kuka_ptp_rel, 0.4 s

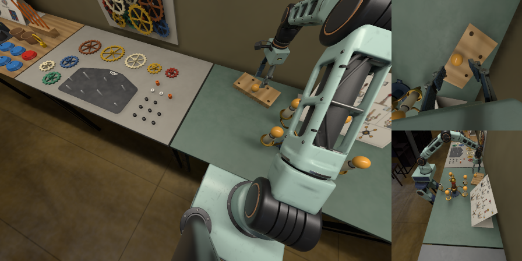R joints -2 49 10 72 -8 60 -106, 634 88 129, -1 1 -100, 88 48 0, 70. Torso joints 368. Base. Camera -24 161 683, 40 18 -90, 42 -91 0

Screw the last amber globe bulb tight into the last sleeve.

PTP_REL {A1 -0.38, A2 3.00, A3 -0.20, A4 0.92, A5 -0.56, A6 -3.88, A7 0.65}
